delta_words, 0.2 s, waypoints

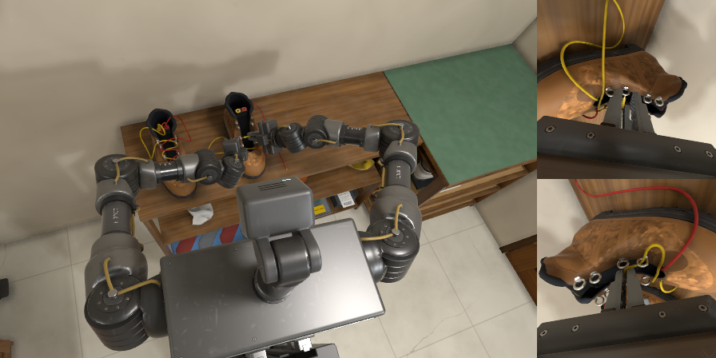R 53 1076 675, -61 68 42, 27 67 -70, 4. L -1 1066 633, 7 57 82, -23 -79 57, 14. Base. Camera 1196, 9 90 43, 99 -10 0

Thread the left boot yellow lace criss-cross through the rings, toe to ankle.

R left 3 down 4 away 2 tipnear 1 ccw 2 tipleft 4 close 4 L near 1 tipaway 0 B500500499
